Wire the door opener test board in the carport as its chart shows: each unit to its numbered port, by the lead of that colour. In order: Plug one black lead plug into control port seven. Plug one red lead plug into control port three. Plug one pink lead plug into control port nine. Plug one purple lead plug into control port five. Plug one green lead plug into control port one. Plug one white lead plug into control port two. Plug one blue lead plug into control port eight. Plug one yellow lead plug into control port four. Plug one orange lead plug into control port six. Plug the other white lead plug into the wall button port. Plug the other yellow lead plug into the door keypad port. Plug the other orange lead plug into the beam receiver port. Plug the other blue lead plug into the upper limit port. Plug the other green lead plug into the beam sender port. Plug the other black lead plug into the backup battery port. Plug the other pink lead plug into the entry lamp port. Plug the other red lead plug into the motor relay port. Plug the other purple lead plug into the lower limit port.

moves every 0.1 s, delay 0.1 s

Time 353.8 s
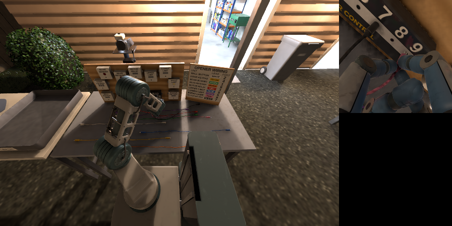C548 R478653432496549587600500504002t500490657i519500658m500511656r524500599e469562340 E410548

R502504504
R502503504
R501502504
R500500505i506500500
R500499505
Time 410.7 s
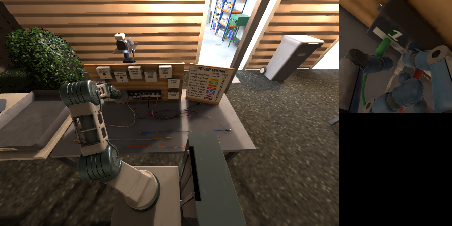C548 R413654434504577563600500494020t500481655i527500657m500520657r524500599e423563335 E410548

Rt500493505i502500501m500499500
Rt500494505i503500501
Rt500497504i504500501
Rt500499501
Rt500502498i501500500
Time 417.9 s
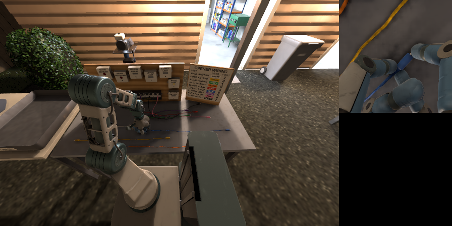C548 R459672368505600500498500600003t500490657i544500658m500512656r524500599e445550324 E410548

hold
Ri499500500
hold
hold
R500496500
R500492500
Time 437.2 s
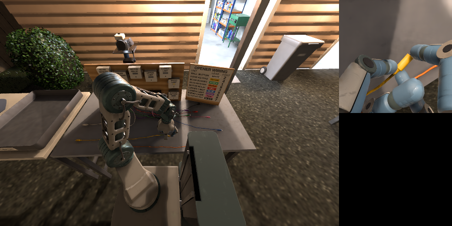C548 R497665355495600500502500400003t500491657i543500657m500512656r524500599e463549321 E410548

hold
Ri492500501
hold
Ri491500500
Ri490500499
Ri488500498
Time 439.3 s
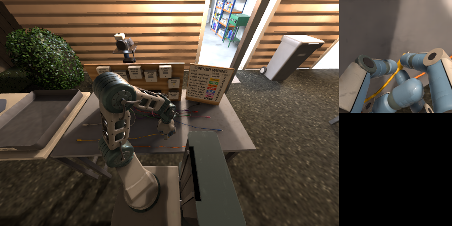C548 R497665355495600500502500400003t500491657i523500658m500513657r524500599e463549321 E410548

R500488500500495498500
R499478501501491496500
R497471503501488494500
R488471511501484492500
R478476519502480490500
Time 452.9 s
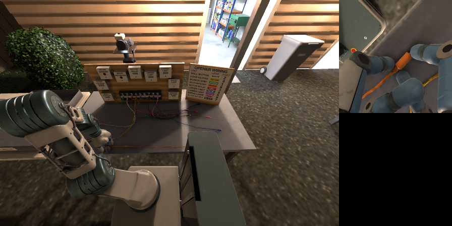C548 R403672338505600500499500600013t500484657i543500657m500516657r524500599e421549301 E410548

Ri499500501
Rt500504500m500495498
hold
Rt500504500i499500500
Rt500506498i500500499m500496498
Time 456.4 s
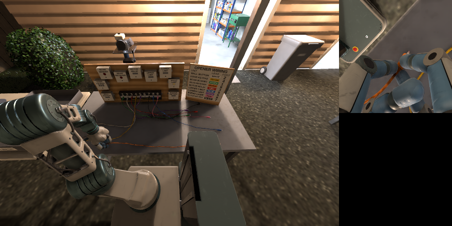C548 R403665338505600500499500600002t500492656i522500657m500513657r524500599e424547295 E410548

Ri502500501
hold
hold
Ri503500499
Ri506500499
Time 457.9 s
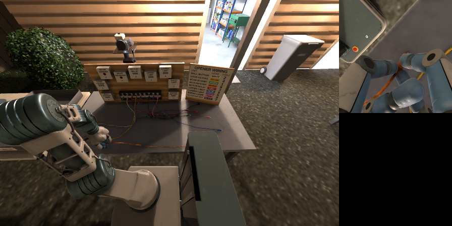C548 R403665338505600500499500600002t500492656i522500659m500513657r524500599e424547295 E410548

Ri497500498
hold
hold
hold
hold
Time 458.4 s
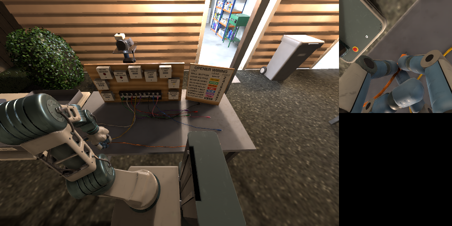C548 R403665338505600500499500600002t500492656i518500657m500513657r524500599e424547295 E410548

R500495500500501501500
R500489500500504503500
R500480501501508505500
R502472504501512508500
R508471513501516511500
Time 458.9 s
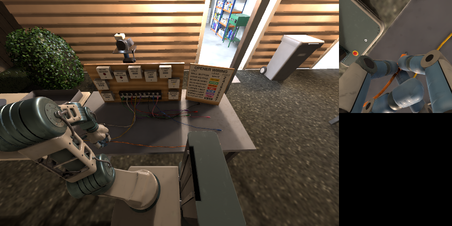C548 R403658338499600501507499600002t500492656i519500657m500513657r524500599e427546290 E410548

R516475523502520513500e511498487
R521482531503521513500e506500497
R522488534504520513500e503500506
R524491536505519512500
R524492535506519511500
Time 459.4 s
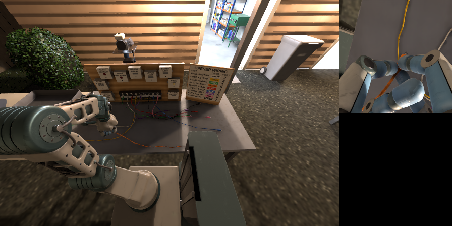C548 R412648353477597510543500591002t500492656i519500657m500513657r524500599e433545286 E410548

R524492535507519511500
R523493534508519511500
R523493534509519510500
R523492534509519509500
R522492535510519508500
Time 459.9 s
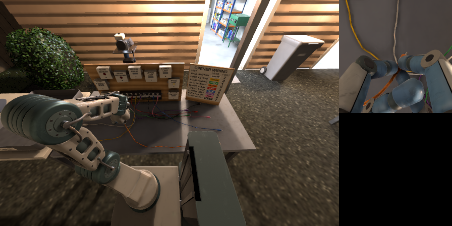C548 R424643372467588534572500570002t500492656i519500657m500513657r524500599e436545293 E410548

R522493535511519508500
R522494535512520507500
R522496535512520506500
R522499535513520505500e506505513
R521501535513520505500
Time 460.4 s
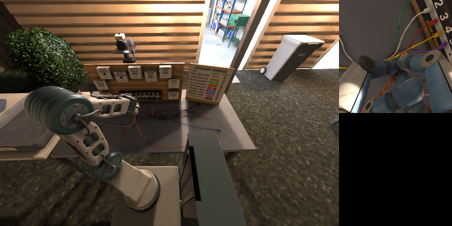C548 R437639392474574562592500539002t500492656i519500657m500513657r524500599e440545300 E410548

R519503534513519503500
R517504534512517502500
R513507532510513501500
R510510530507510500500e501512525
R506512528505507500500
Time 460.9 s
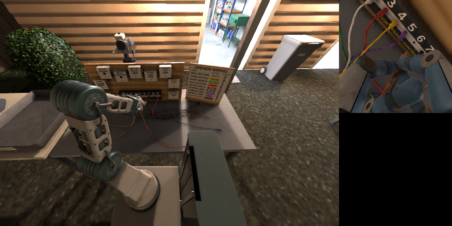C548 R447641411491559580599501510002t500492656i519500657m500513657r524500599e443548311 E410548

R501513524504505499500
R501514523
R499513521501501499500
R499511516
R499509512
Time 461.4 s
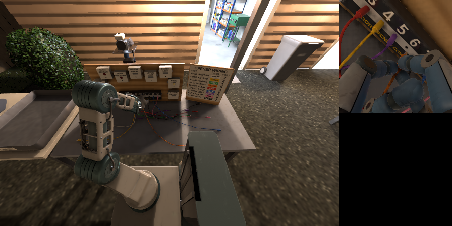C548 R449648424497555583600500504002t500492656i519500657m500513657r524500599e444556325 E410548

R498505506
R499501502
hold
hold
R501501504498501500500
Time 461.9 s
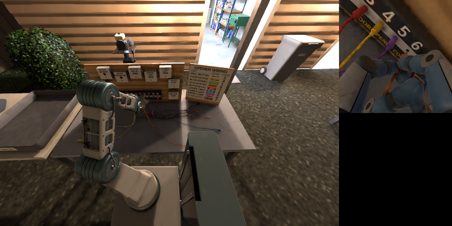C548 R448650427497555584600500504002t500492656i519500657m500513657r524500599e444558328 E410548

R501502508497502500500
R502503511497502500500
R503504510497501500500
R502504508498501500500
R502504505
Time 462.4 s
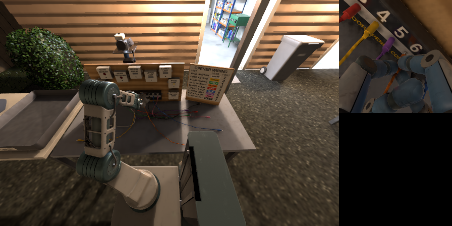C548 R449652431499559581600500501002t500492656i519500657m500513657r524500599e444559331 E410548

R502504504
R503504504
R502503504
R500501504
R500500504
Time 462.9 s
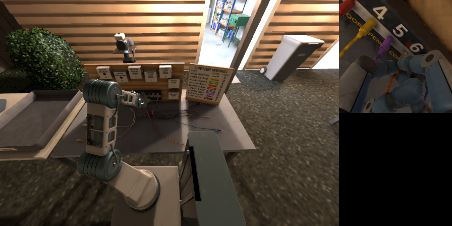C548 R450654433499559581600500501002t500492656i518500657m500513657r524500599e445561334 E410548

R500500504
hold
R499499503
hold
hold
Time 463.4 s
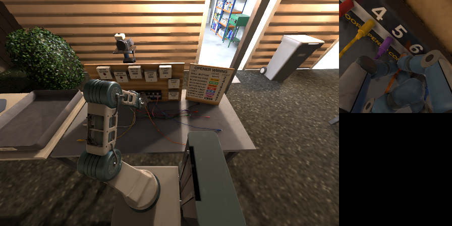C548 R450654434500559580600500501002t500492656i518500657m500513657r524500599e445561335 E410548

R499500504
hold
R500499505
R500499506
R499499507501500500500i505500501
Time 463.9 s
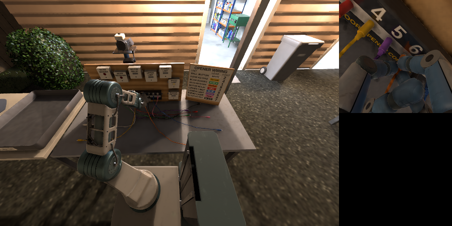C548 R450654434500559580600500501002t500492656i518500657m500513657r524500599e444561335 E410548

R499499508i509500502
R499499508i509500501
R500498508i504500501
R499498509i499500500
R499498509502500500500i497500500
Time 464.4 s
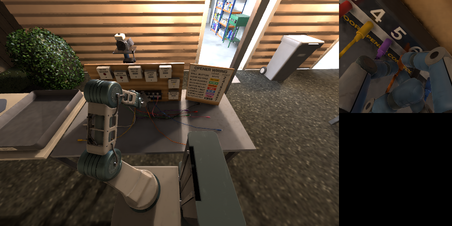C548 R450653435500559581600500500002t500493656i526500658m500514657r524500599e444561336 E410548

hold
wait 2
R500498504
R501499502
R501499500
R501499499
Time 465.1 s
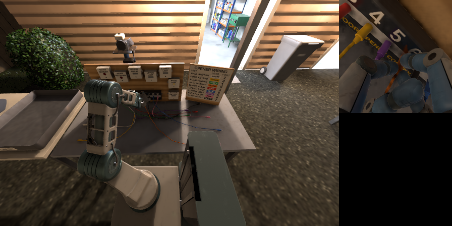C548 R450654436500559581600500500002t500493656i523500658m500514657r524500599e444562336 E410548

Ri499500500
hold
hold
Rt500491499m500506500
hold
Rt500491499m500506500
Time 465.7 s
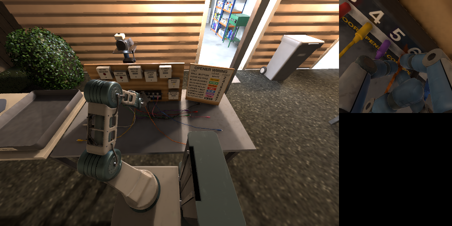C548 R450654435500558581600500500005t500491656i522500658m500514657r524500599e444561335 E410548

Rt500490502m500505501
Rt500495502m500502500
Rt500498502
Rt500500503
Rt500500503
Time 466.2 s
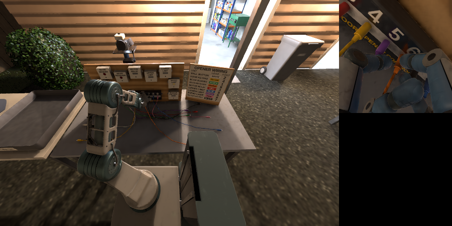C548 R450653435500558581600500500022t500479657i522500658m500521657r524500599e444561335 E410548

hold
Rm500499501
Rt500499500
Rt500498498
R499500499t500497497
R499497496t500495497
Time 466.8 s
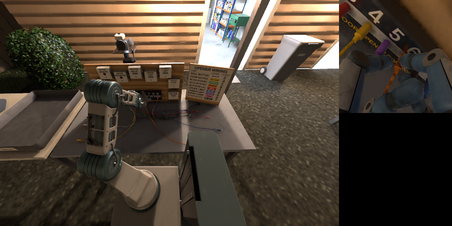C548 R450653435500558581600500500021t500480658i522500658m500520658r524500599e444561335 E410548

R499494492t500496498
R500488484t500499500
R501481479t500503502
R501476479
R501475482
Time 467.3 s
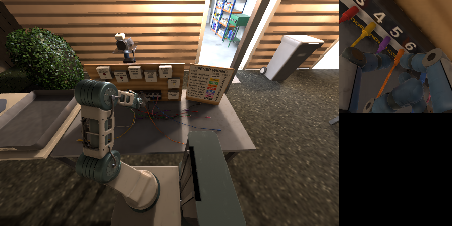C548 R450647428500558582600500501023t500478657i522500658m500520658r524500599e443557328 E410548

R500480488
R500487493
R500494498
hold
R500500500
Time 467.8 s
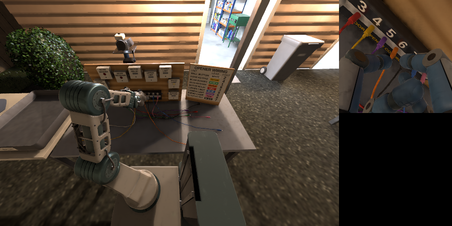C548 R450639423500558581600500500021t500479657i522500658m500520658r524500599e442552318 E410548

hold
B501500500
B509500500
B522500500
B530500501
B527500502
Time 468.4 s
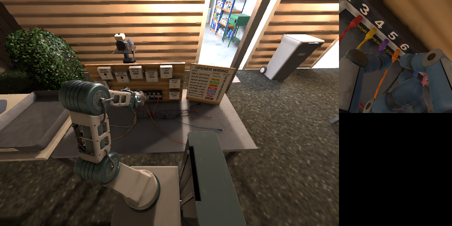C548 R450639423499558581600500501021t500479657i522500658m500520658r524500599e441552318 E410548

B514500502
hold
hold
hold
hold
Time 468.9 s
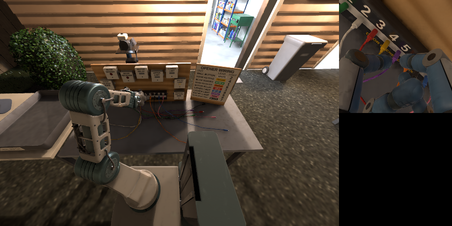C548 R450639423500558581600500500021t500479657i522500658m500520658r524500599e441552318 E410548

hold
R496500498499498500500 B500500500
R491499496497495500500
R483499494494492500500
R475499491492488499500
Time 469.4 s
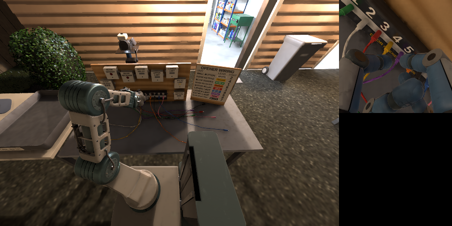C548 R448639422497560580600500504021t500479657i522500658m500520658r524500599e442552318 E410548

R465498488489483498500
R459498486487480498500
R456498485486478496500
R454498484486477495500
R452498484487477494500
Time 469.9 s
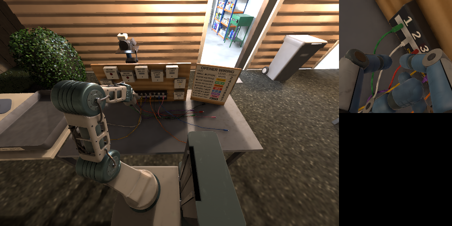C548 R429639415478575562594499535021t500479657i522500658m500520658r524500599e439550316 E410548

R452499485487478493500
R452499485487478492500
R452499484488478491500
R451499484490477490500
R450500484491477489500
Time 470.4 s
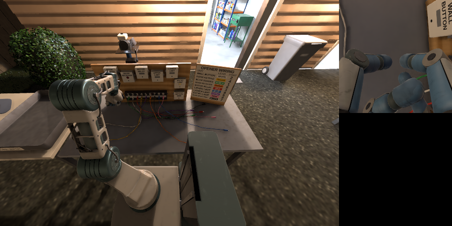C548 R403639405470590531572500570021t500479657i522500658m500520658r524500599e433552321 E410548

R450503484491478488500
R450505484492478487500
R450508484494478487500
R451512484495478487500
R453516484496479487500
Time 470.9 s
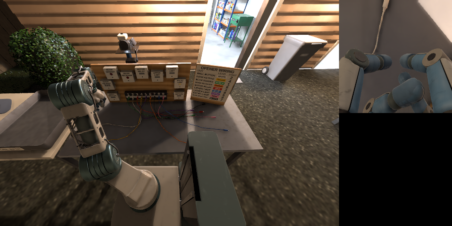C548 R376641396485599506536500593021t500479657i522500658m500520658r524500599e419560331 E410548

R457520485498481488500
R467526487499486491500
R479531491500491494500
R491532497500495497500
R497529499
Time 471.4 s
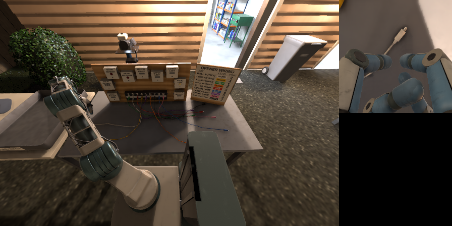C548 R357653389504600499507501600021t500479657i522500658m500520658r524500599e400575335 E410548

R500522499501499500500
R500515499
R500507500
hold
R501500500
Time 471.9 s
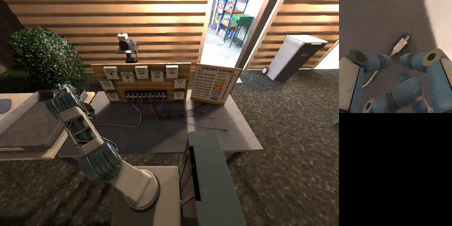C548 R356664388505600500504500600021t500479657i522500658m500520658r524500599e398579336 E410548

hold
R500500500
Rt500505500i506500499m500496500
hold
Ri506500499
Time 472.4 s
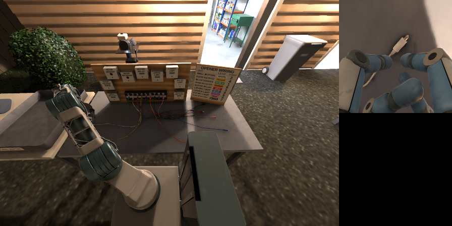C548 R356664388505600500504500600017t500482657i525500658m500518658r524500599e398579336 E410548

Ri507500499
Ri508500500
Ri509500501
Ri510500501
Ri509500501
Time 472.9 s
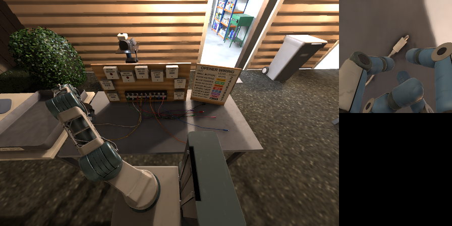C548 R356664388505600500504500600012t500484657i536500657m500516658r524500599e398579336 E410548

Ri506500500
hold
hold
R499504497500498500500
R499509495500495500500
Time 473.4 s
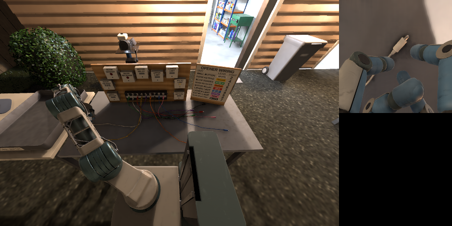C548 R356664388505600500504500600012t500484657i543500658m500516658r524500599e398579336 E410548

R498514493500494500500
R498515494500494500500
R499513496500496500500
R499509498500498500500
R499505500
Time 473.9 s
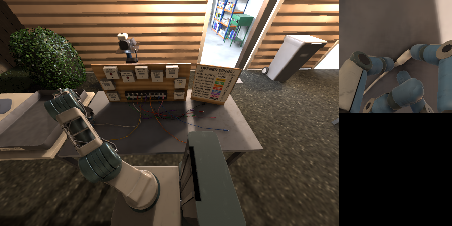C548 R355671385505600500495500600012t500484657i543500658m500516658r524500599e396580335 E410548

R499504500
hold
R500501500i499500500
hold
Ri498500500
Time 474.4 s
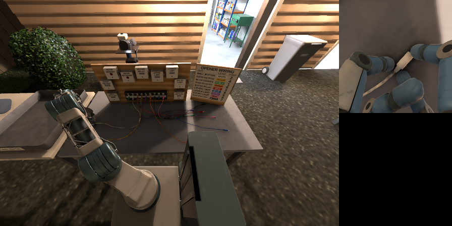C548 R355672385505600500494500600012t500484657i544500657m500516658r524500599e396580335 E410548

Rt500503501i498500500m500497500
Rt500504500i498500500m500494497
Rt500505499m500494497
Rt500507497m500494497
Rt500507497m500495498
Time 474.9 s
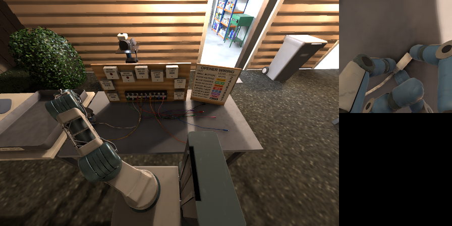C548 R355672385505600500494500600004t500488657i542500657m500511656r524500599e396581335 E410548

Rt500507497i501500500m500494497
Rt500508497
Ri502500501
Ri502500500
Rt500506497i502500500m500493496
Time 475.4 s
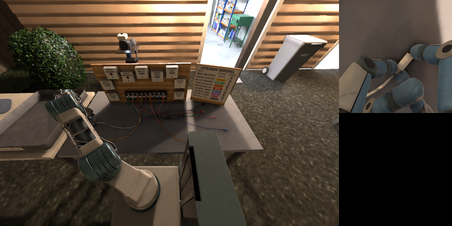C548 R355672385505600500494500600002t500491657i543500658m500512656r524500599e396581335 E410548

hold
Ri499500500
Ri498500500
hold
R500496500i497500500
R500492500
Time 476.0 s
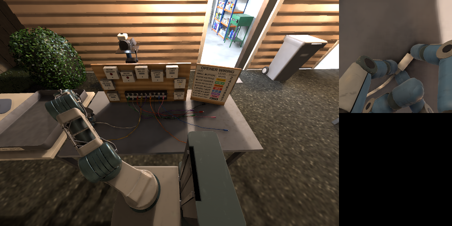C548 R355672385505600500494500600002t500492657i543500658m500512656r524500599e396581335 E410548

R500488500i499500500
R500485500i501500500
R500486500
R500490500
R500495500
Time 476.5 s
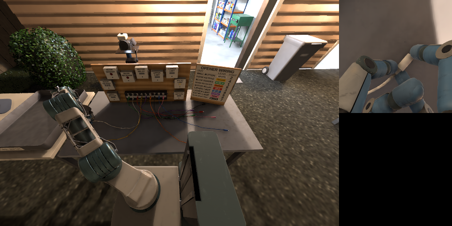C548 R355666385505600500494500600002t500492657i543500658m500512656r524500599e397578334 E410548

R500498500
hold
hold
Ri491500500
hold
Ri491500500
